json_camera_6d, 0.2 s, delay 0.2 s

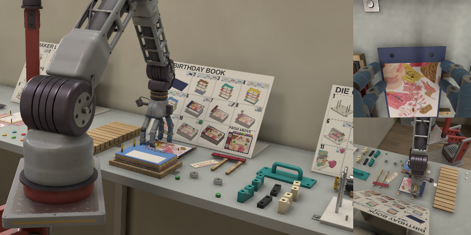R -69 80 1663, -6 96 27, 48 -21 85, 100, tips 18 -60 147, 18 56 148, -18 56 148, -18 -55 148. Base. Camera 557, 6 -96 -27
{"arm": {"position": [-0.069, 0.080, 1.663], "rotation": [-0.876, -0.183, 0.446, 0.478, -0.210, 0.853], "gripper": 0.100, "thumb": [0.018, -0.060, 0.147], "index": [0.018, 0.056, 0.148], "middle": [-0.018, 0.056, 0.148], "ring": [-0.018, -0.055, 0.148]}, "base": [0.000, 0.000, 0.000]}

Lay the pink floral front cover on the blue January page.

{"arm": {"position": [-0.069, 0.087, 1.665], "rotation": [-0.876, -0.183, 0.446, 0.478, -0.211, 0.853], "gripper": 0.098, "thumb": [0.018, -0.060, 0.147], "index": [0.018, 0.060, 0.147], "middle": [-0.018, 0.061, 0.146], "ring": [-0.018, -0.060, 0.146]}, "base": [0.000, 0.000, 0.000]}
